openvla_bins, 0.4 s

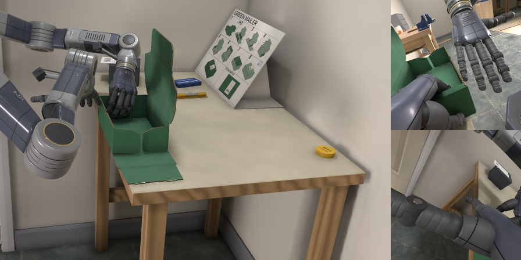R -327 -16 1361, -9 91 40, -17 -41 90, 96, tips 122 1 31, 27 143 97, 4 153 102, -18 145 98, -42 123 86. L -259 -54 1481, -36 93 11, -33 -24 91, 6, tips 15 -38 124, 21 -59 126, 4 -59 124, -13 -58 122, -28 -61 109. Base. Camera 1389, 9 -91 -40

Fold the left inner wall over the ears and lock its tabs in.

128 128 128 128 128 128 255 128 128 128 128 128 128 128 128 128 128 128 128 135 132 123 129 127 127 128 127 126 0 130 119 122 128 133 125 128 131 126 128 129 127 128 129 128 128 128 128
